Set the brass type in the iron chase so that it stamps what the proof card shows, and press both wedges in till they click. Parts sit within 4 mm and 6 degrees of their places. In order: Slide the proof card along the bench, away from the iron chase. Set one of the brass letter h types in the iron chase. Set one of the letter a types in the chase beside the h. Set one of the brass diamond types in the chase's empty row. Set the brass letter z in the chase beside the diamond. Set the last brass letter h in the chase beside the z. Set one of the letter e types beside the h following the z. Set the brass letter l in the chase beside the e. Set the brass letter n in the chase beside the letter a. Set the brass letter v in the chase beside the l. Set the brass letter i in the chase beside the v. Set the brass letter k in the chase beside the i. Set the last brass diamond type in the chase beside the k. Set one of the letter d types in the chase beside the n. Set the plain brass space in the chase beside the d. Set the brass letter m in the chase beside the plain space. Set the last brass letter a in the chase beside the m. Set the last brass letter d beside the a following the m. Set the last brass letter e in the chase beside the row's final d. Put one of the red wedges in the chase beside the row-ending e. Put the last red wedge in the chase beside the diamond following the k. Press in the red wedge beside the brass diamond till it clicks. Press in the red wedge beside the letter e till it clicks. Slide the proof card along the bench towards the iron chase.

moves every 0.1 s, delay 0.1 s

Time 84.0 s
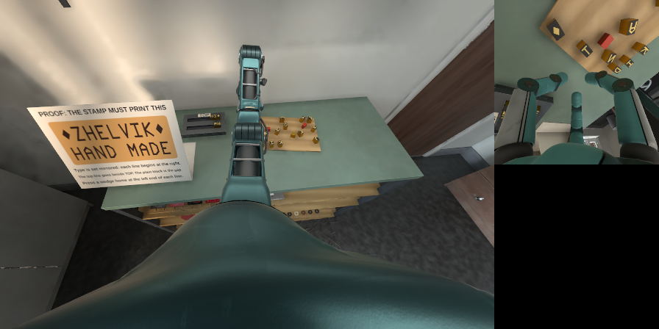C560 R506625386505595471518470406032t500475653i521512652m479512652e500588325

R566501488500513511500
R565500487501513511500
R565499486503513511500
R562499486505513510500
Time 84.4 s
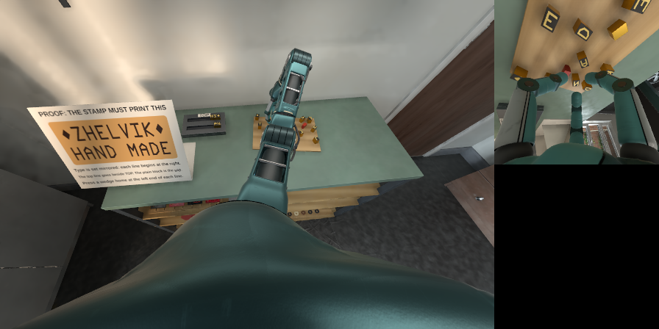C560 R533625381483594472505472404032t500475653i521512652m479512652e521588322

R556500487505512509500
R547501489505510507500
R537503490505508505500
R524507493504506503500
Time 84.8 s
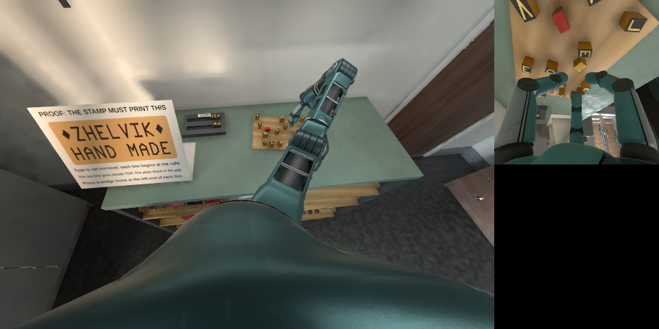C560 R555625376468593483492479403032t500475653i521512652m479512652e538586315

R511511497
R502511500
R499506500500500500500
hold
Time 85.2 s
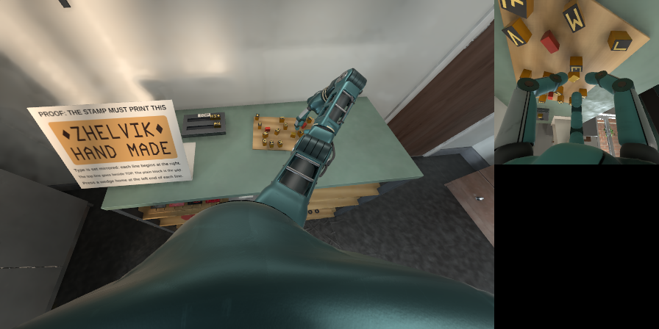C560 R559629374465593487488482402032t500475653i521512652m479512652e542588311

hold
hold
R499504501
R498508501499500500500
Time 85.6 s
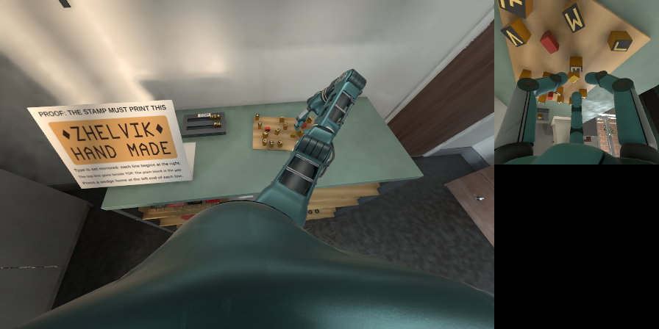C560 R559629374465593487488482402032t500475653i521512652m479512652e542588311

R499510500
R500510500
R500510500
R500508500t500504500i498499500m502499500
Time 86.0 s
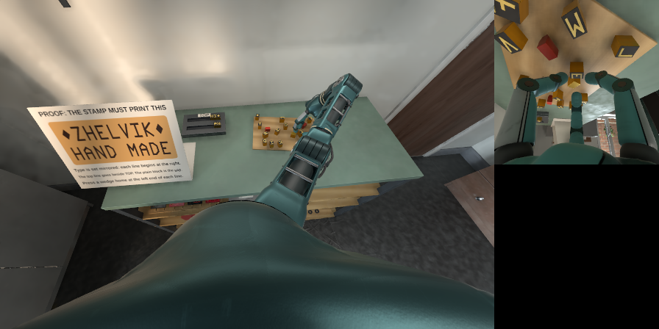C560 R559634374465593486488481403032t500475653i521512652m479512652e541589311

R500505500t500506500i496498500m504498500
R500503500
Rt500504500i496497500m504498500
Rt500503499i497498499m502499499
